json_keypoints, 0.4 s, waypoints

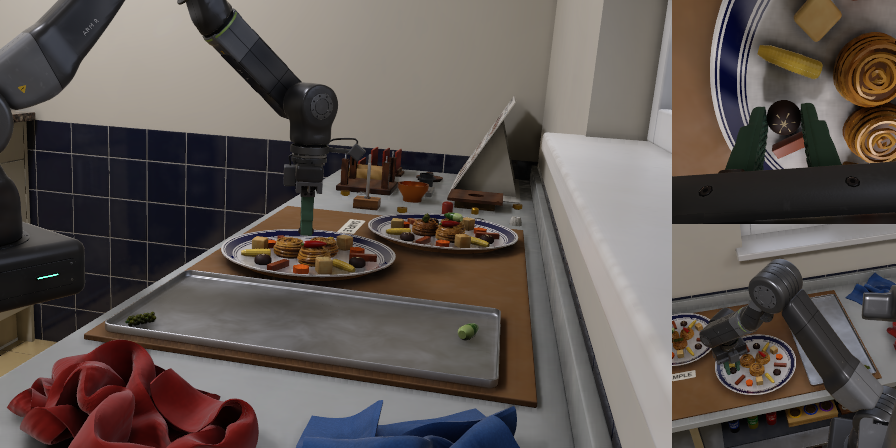R 305 500 45, 0 0 -100, 67 -75 0, 26. Base. Camera 1138 -518 356, -59 78 -22, 79 61 6
{"arm": {"points": [304.6, 499.8, 165.5, 289.4, 517.7, 45.5, 320.3, 483.0, 45.5]}, "base": [0.0, 0.0, 0.000]}

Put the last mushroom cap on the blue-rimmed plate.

{"arm": {"points": [305.5, 499.6, 148.5, 285.4, 522.0, 28.6, 325.0, 477.7, 28.4]}, "base": [0.1, 0.0, 0.000]}
